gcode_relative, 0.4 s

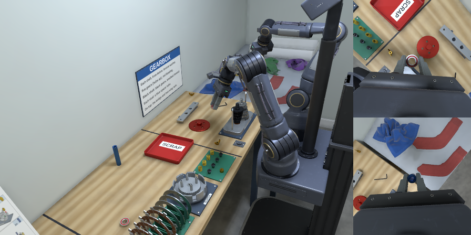R 340 -404 260, 27 -31 -91, -76 -65 0, 21. L 425 25 163, 31 27 -91, 65 -76 0, 35. Base. Camera -96 1165 860, 47 -71 -52, -86 -51 -9

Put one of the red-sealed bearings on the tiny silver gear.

T1 G91 G1 X0.1 Y-0.4 Z-0.2 A0.0 B0.0 C0.0 S0.0
T2 G91 G1 X-47.5 Y-81.1 Z12.3 A0.0 B0.0 C0.0 S0.5
